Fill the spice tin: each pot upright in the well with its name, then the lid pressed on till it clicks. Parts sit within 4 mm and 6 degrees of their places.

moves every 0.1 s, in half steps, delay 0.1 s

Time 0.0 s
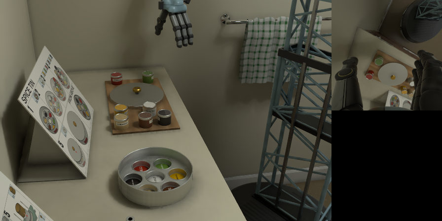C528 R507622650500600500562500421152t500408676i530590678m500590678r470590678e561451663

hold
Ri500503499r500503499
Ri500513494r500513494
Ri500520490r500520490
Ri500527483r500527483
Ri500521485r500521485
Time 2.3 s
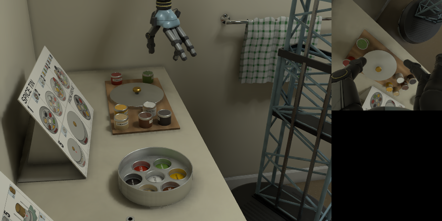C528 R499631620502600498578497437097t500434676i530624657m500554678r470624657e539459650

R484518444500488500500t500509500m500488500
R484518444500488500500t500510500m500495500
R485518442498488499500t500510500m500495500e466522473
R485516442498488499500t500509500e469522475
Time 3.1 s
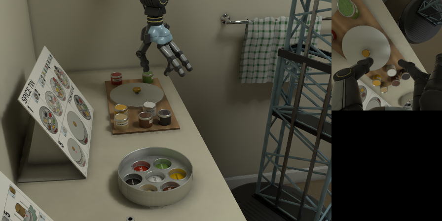C528 R492640595504600498588495452067t500451676i530624657m500541678r470624657e523468636

R485518442500488500500t500505500m500502500
R486518441500488500500t500504500i500501499r500501499
R485516442500488500500e474526471
R484516444500488500500e476528472
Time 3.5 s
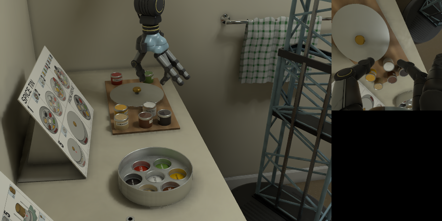C528 R489644582505600498592495461061t500455676i530624658m500540678r470624658e516473628

R485518445500488500500i500502498r500502498
R486516451499490502500
R491512461499492502500
R496506478
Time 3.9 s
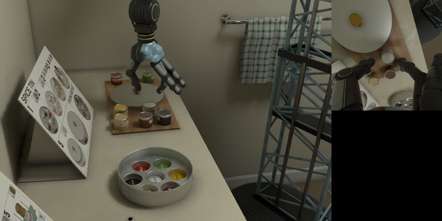C528 R486647571505600499595495468061t500456676i530623659m500540678r470623659e511478621

R499502492500498500500
R498500499
hold
hold
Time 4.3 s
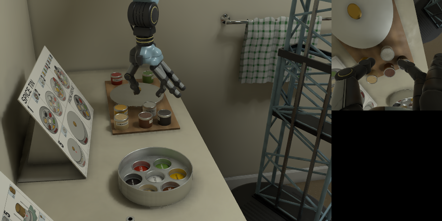C528 R485648569505600499595495470061t500456676i530623659m500540678r470623659e510478620

hold
hold
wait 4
R504512501
R507526500
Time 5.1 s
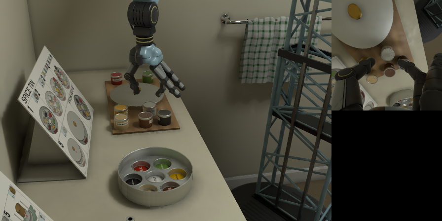C528 R485649569505600499595495470061t500456676i530623659m500540678r470623659e510479620

R507544500
R506556502t500501500i500502498m500499500r500502498e487546498
R506548502t500505500m500496500e490540500
R503530502
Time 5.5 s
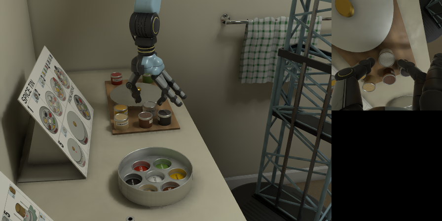C528 R487659569505600498595495470059t500458676i530622659m500539678r470622659e507488619

R500512500t500505500m500496500
Rt500505500m500496500
Rt500505500m500496500
Rt500505500m500496500
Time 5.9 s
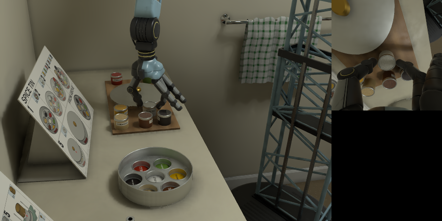C528 R487661569505600499595495470048t500463676i530622660m500535678r470622660e507489618

R501500498t500501500m500500501
Rt500501500i500502499m500497500r500501499
Ri500499500m500496499r500499500
Rt500502500i500498502m500495499r500498501
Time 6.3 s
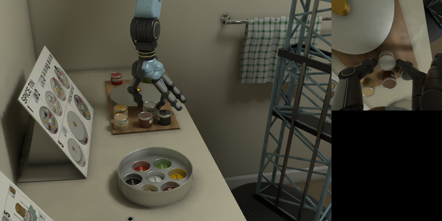C528 R487661569505600499595495470047t500464676i530622660m500534678r470620661e507489618

R500494500i500494505r500499501
R500482500t500503499i500493505
R500462500i500496503r500503498
R500436500i500497502
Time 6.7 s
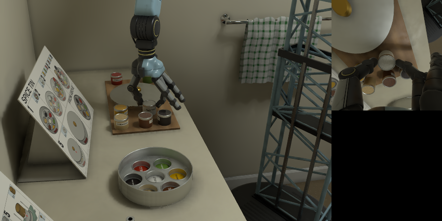C528 R487657569505600498595495470046t500464676i530615665m500534678r470618663e508485619

R499422487e522436511
R503422462500496500500e517444497
R506442437501494498500
R506472410500494497500
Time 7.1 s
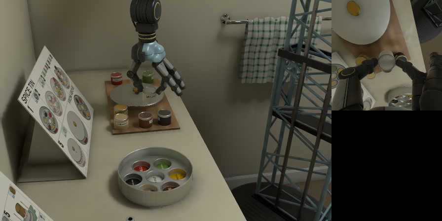C528 R487641562504600499596496472046t500464676i530614665m500534678r470618663e511473616

R508494397498492499500
R506500396500490500500e473510428
R508500397500492500500e474516430
R508500397500492500500e476520431
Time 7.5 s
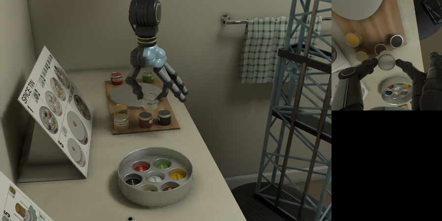C528 R489640539505600499597495478046t500464676i530614665m500534678r470618663e505475601

R506502396500490500500
R506506396500492500500
R506506396499492502500e484524424
R506506396499492502500e486526428
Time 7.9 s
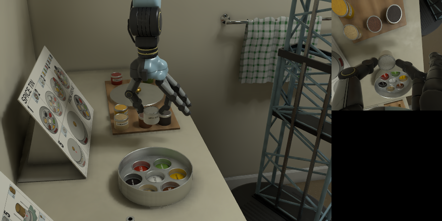C528 R490641516505600499599495485046t500464676i530614665m500534678r470618663e500479585

R508508400500492500500e487530429
R508510397500490500500
R506512396499490502500
R506512396499492502500
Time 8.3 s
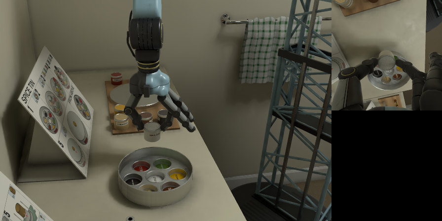C528 R492644494505600500599495491046t500464676i530614665m500534678r470618663e498486568

R506510403499492502500e498536432
R507510411500492500500
R505508432500494500500
R504506454
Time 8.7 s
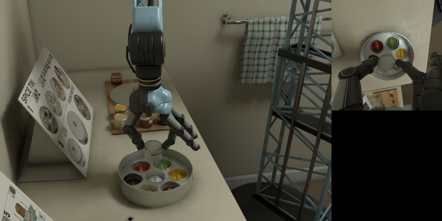C528 R493646475505600501600495497046t500464676i530614665m500534678r470618663e498493554

R503502475
hold
R500500500497498500500
hold
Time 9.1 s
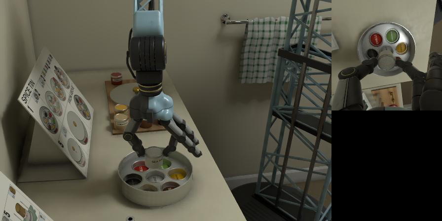C528 R493646472505600500600495498046t500464676i530614665m500534678r470618663e498494552

R500498500500500500500
hold
hold
hold
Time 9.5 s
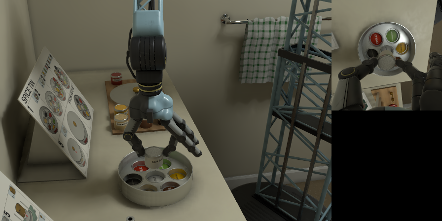C528 R493646472505600500600495498046t500464676i530614665m500534678r470618663e498494552

R502510501
R504520501
R507534500
R507544500e497536490
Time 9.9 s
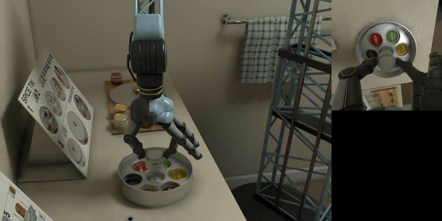C528 R494651472505600500600495498046t500464676i530614665m500534678r470618663e498497550

R504542501
R502532501
R500524500
R500522500
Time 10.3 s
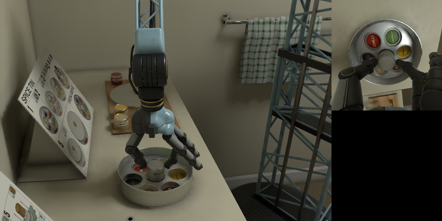C528 R495658472505600500600495498046t500464676i530614665m500534678r470618663e498503548

R500520500
R500516500
hold
hold
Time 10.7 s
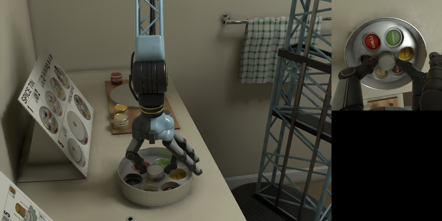C528 R495662472505600500600495498046t500464676i530614665m500534678r470618663e498505547

hold
R500500500
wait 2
Rt500501500m500498499
R500498500t500501500m500499500
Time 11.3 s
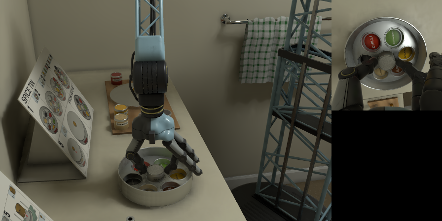C528 R495662472505600500600495498046t500464676i530614665m500534678r470618663e498505547

R500496500t500499500m500501500
R500494500t500499500
R500486500t500498500m500501500
R500474500t500498500m500501500e499484512
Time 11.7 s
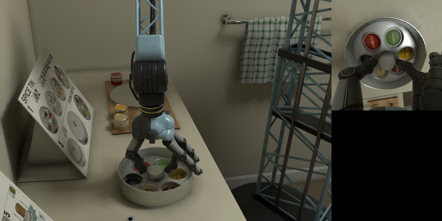C528 R495661472505600500600495498049t500463676i530614665m500535678r470618663e498504548

R499448504t500497500i500501500m500503500e499464522
R495426514t500499500i500505496m500501500r500503497e501444530
R484428543t500496500i500507494m500504500r500505496e500440552
R474448573501498498500t500496500m500504500r500505495
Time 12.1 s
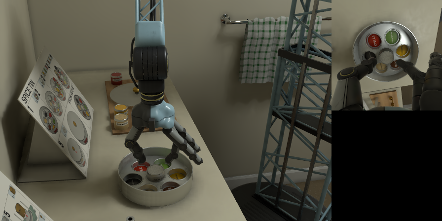C528 R494648474505600500600495498053t500461676i530617664m500537678r470619661e498493555

R466470594t500496500i500504497
R463486602500498500500r500502498e499476586
R464494605500498500500i500505496e500490589
R464496605501498498500i500505496
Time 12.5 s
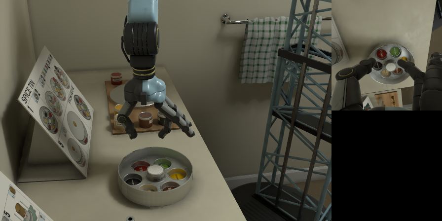C528 R486643494504600500600496499060t500458676i530619662m500541678r470624657e498487573

R462498603501496498500i500505495
R462502601e509494580
R463504602500498500500i500504496e510500581
R462504603500498500500e513502578
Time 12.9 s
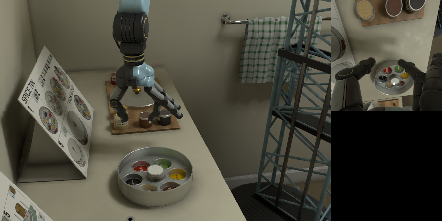C528 R478642517505600500600495502060t500457676i530620661m500541678r470624657e500486591

R462506603500498500500e515502575
R463508602500498500500e516506573
R463510602e517510572
R463510602500498500500e518512567
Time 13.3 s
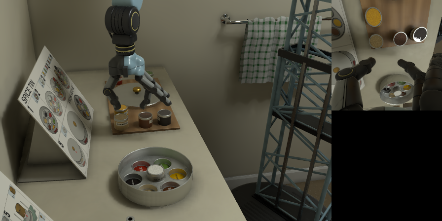C528 R470644540505600500600495503060t500457676i530621660m500541678r470624657e503487607

R466512594e517516559
R470510582502498501500i500505496e515516551
R479508559502498501500e511512535
R486504537
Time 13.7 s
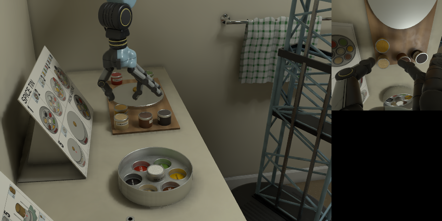C528 R463646559505600500600495505060t500457676i530623659m500541678r470624657e507490619

R495502516i500501499
R499500504
hold
hold
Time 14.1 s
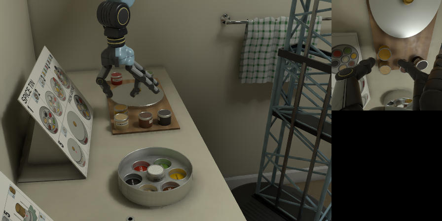C528 R462647563505600500600495505060t500457676i530625657m500541678r470624657e507490620

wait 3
R499506502
R496518502
R496534502
R495544504
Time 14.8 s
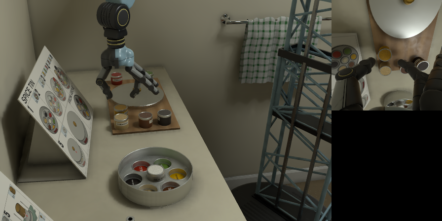C528 R461649563505600500600495505060t500457676i530625657m500541678r470624657e507493619

R496544502
R497540500t500502500m500498500
R500528500t500505500m500495500
R500518500m500495500
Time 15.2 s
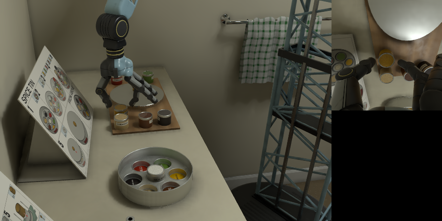C528 R460659563505600500600495505059t500458676i530625657m500540678r470624657e505500618

R500508500t500505500m500495500
Rt500505500m500495500e500506503
Rt500505500m500495500
Rt500505500m500495500
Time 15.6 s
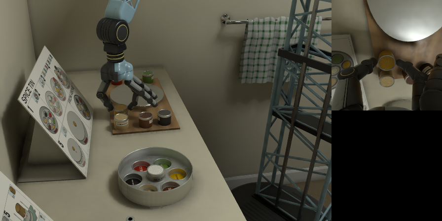C528 R460660563505600500600495505048t500463676i530625657m500534678r470624657e505501618

Rt500502500i500498502m500496499r500498502
Ri500495504r500495505
R500498500i500495504r500493506
R500488500i500496504
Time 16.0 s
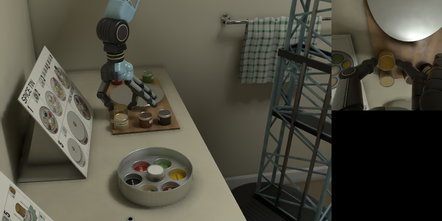C528 R460660563505600500600495505046t500464676i530620661m500534678r470620661e505501618

R501472498i500494505r500497502
R500446500r500497502
R502424497i500497502r500496503e514446515
R515420476500508500500
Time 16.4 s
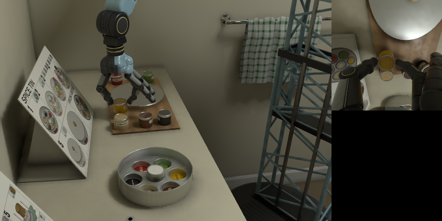C528 R460649563504600500600496505046t500464676i530615665m500534678r470615665e507492620

R530432452498520499500t500502499i500499500
R541460426500528497500i500498501
R549486412501532498500e485472439
R552498407501534498500e482482430
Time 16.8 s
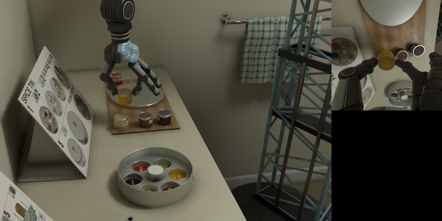C528 R469640548505600499599495486047t500464676i530613666m500533678r470613666e506482611

R551498409500534500500e482482425
R552498407500534500500e484482419
R555502407498534499500e485488418
R552504407498534499500e488492415
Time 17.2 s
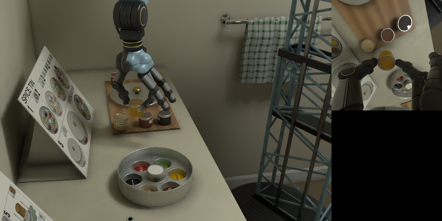C528 R480640528504600498592495460047t500464676i530613666m500533678r470613666e502478593

R551504409500534500500e491488410
R551506409500534500500e494492409
R554506408500534500500e497496409
R554506408500534500500e501498407
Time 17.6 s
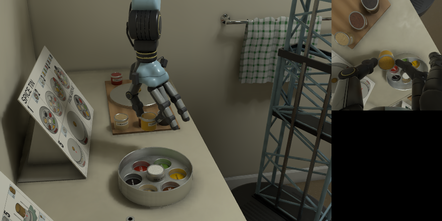C528 R492642508504600497578495438047t500464676i530613666m500533678r470613666e501476573

R551508409500534500500
R552510407498534499500
R551508409498534499500e512502405
R548508416500532500500e513504413
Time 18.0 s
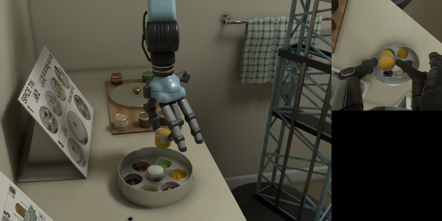C528 R503644488503600496559495419047t500464676i530613666m500533678r470613666e502476551

R541508426500528500500e515506422
R532506446500520500500e513504441
R521502468499510502500e509502467
R509500487499504502500e503502490
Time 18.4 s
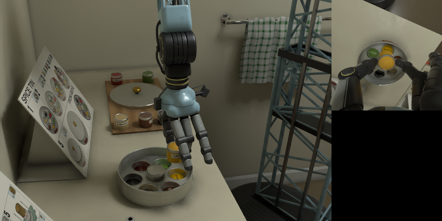C528 R510645475502600496545495411047t500464676i530613666m500533678r470613666e505477538

Re500498500
R500500500498500499500
R500500500
hold
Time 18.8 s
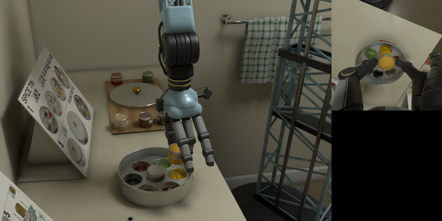C528 R511645475502600495545495411047t500464676i530613666m500533678r470613666e505477538

hold
hold
R500510500
R502522501
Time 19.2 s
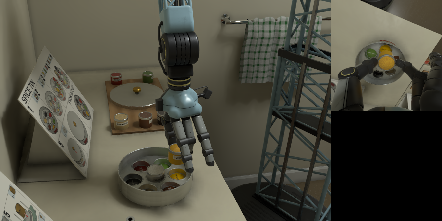C528 R510646475502600495545494411047t500464676i530613666m500533678r470613666e505478538

R503538500
R500548500
R502546501
R500534500
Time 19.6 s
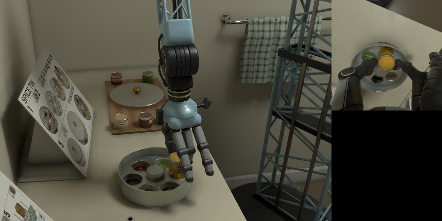C528 R511655475503600495545494411047t500464676i530613666m500533678r470613666e504485534

R500526500
R500522500
R500520500e498516496
R500516500e498518496
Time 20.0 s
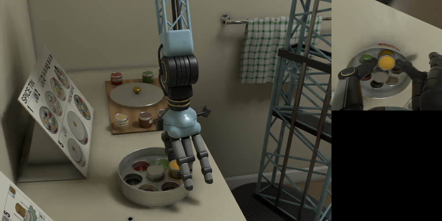C528 R511661475503600495545494411046t500464676i530613666m500533678r470613666e504489532

R500510500e500508497
Re502502494
R500500500
hold
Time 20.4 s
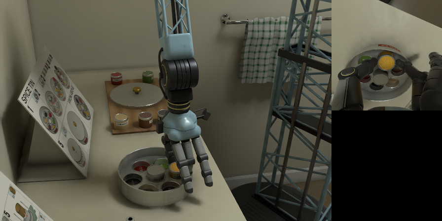C528 R511662475502600495545494411046t500464676i530613666m500533678r470613666e504490531

hold
Rt500501500m500499500
R500498500t500499500m500499500
R500496500m500501500
R500494500t500499500
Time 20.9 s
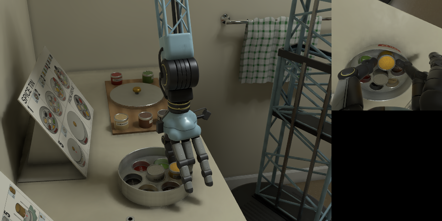C528 R511662475502600495545494411048t500463676i530613666m500534678r470613666e504490531

R500488500t500499500m500501500
R500474500t500498500m500502500e500482510
R499448504t500497500m500503500e502460521
R499426514t500499500i500505496m500502500r500505496e504438535
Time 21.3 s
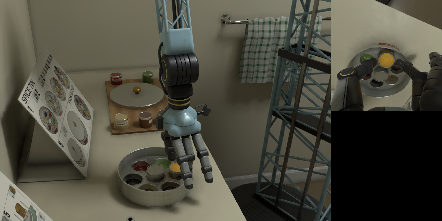C528 R511655475502600495545495411052t500461676i530613666m500536678r470613666e504484534

R493430547t500496500i500508494m500504500r500508494e502434551
R487450579i500509494m500504500r500509493e499444566
R482474600501498498500i500506495r500506495e495460575
R481488608t500498500i500503497r500504497e494472573
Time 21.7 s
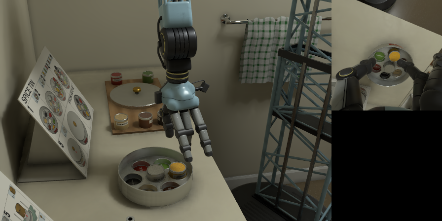C528 R508644490502600495546495411059t500458676i530622659m500540678r470622659e505472546

R483496609i500502498e494478573
R484496607e497480572
R485496610500498500500r500501499e500480572
R483494609e502480573
